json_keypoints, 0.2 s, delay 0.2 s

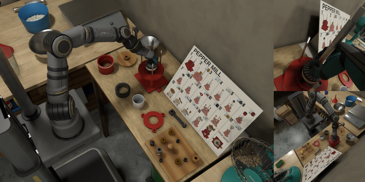R 554 57 156, 33 7 -94, 40 -92 7, 27, tips 14 20 104, 18 59 105, 3 62 105. Base. Camera -2 -683 1183, 31 49 -81, 84 -54 0
{"arm": {"points": [514.3, 49.0, 269.2, 544.2, 78.8, 154.4, 563.0, 35.4, 157.8], "thumb": [13.9, 20.0, 104.2], "index": [18.2, 58.5, 105.3], "middle": [3.1, 61.5, 104.6]}, "base": [0.0, 0.0, 0.000]}

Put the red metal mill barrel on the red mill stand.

{"arm": {"points": [514.0, 49.0, 269.7, 541.1, 85.3, 154.4, 565.4, 28.9, 158.8], "thumb": [12.7, 11.9, 104.2], "index": [18.1, 66.2, 105.3], "middle": [3.1, 66.3, 104.9]}, "base": [0.0, 0.1, 0.000]}
